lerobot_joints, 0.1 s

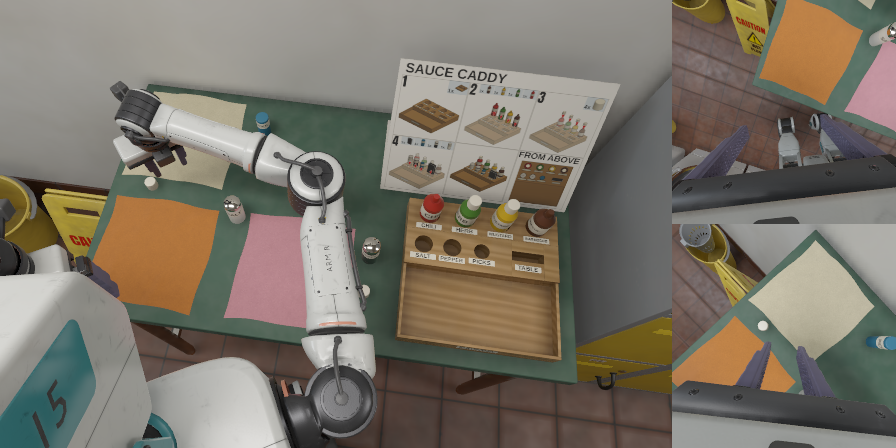R joints 93 18 -88 68 -97 83 -138, 621 -88 937, 25 5 -97, 16 -99 -2, 46. L joints 112 35 -87 115 -67 97 -98, 355 113 1032, 0 0 -100, 0 -100 0, 128. Torso joints 323. Base. Camera 13 -212 1838, 36 -15 -92, -36 -93 1
{"right_j1.pos": 93.1, "right_j2.pos": 18.3, "right_j3.pos": -87.6, "right_j4.pos": 68.4, "right_j5.pos": -97.4, "right_j6.pos": 82.7, "right_j7.pos": -138.5, "right_grip.pos": 36, "left_j1.pos": 112.2, "left_j2.pos": 35.5, "left_j3.pos": -86.8, "left_j4.pos": 115.3, "left_j5.pos": -66.7, "left_j6.pos": 96.6, "left_j7.pos": -98.2, "left_grip.pos": 100, "t1.pos": 323.1, "forward.pos": 0.0, "left.pos": 0.0, "turn_left.pos": 0.0}

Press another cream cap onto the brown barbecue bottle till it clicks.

{"right_j1.pos": 91.7, "right_j2.pos": 10.5, "right_j3.pos": -88.0, "right_j4.pos": 58.6, "right_j5.pos": -98.5, "right_j6.pos": 79.3, "right_j7.pos": -144.7, "right_grip.pos": 36, "left_j1.pos": 112.2, "left_j2.pos": 35.5, "left_j3.pos": -86.7, "left_j4.pos": 115.3, "left_j5.pos": -66.6, "left_j6.pos": 96.5, "left_j7.pos": -98.2, "left_grip.pos": 100, "t1.pos": 323.1, "forward.pos": -0.2, "left.pos": 0.0, "turn_left.pos": 0.0}
